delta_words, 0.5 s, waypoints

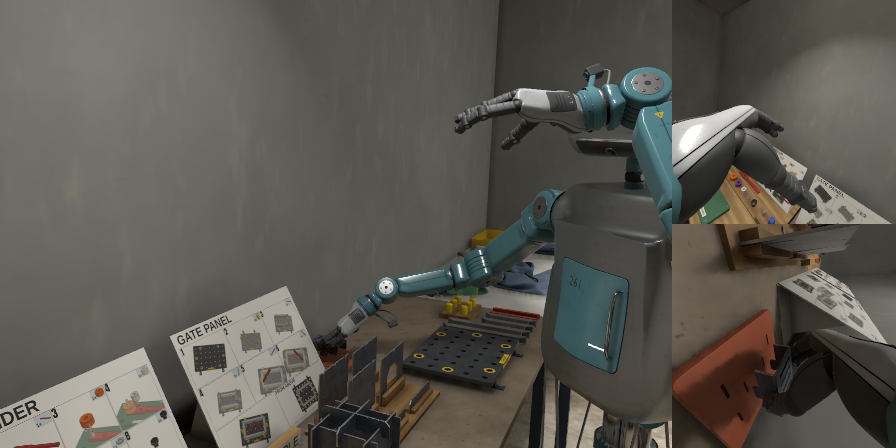R -10 625 1593, -62 71 33, -47 0 -88, 49, tips 15 15 124, 20 78 125, 4 78 125. L 234 15 929, -64 49 59, 76 30 57, 96, tips 15 12 123, 21 -106 124, 4 -106 125. Camera 686, 0 17 99, 100 -1 0

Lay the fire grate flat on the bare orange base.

R left 1 down 4 near 2 tipaway 0 close 15t502535490i500475495m500487497 L right 0 tipaway 0
